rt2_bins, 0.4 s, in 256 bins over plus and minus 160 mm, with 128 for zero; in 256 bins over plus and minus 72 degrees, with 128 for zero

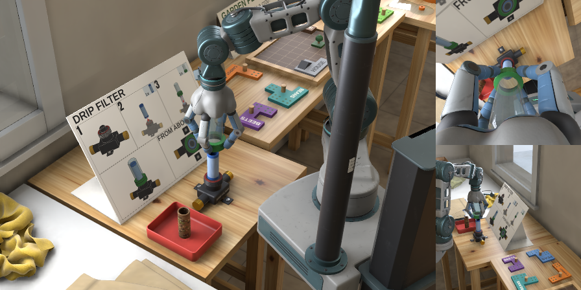R 349 185 183, 0 -1 -100, -82 -57 0, 51, tips 0 -35 156, 35 0 157, 0 35 157, -35 0 157. Base. Camera -688 839 1099, 67 -43 -61, -54 -84 0

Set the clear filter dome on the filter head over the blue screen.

0 128 129 122 128 128 129 198 128 128 128 128 128 128 128 128 128 128 128 128 128 128 128
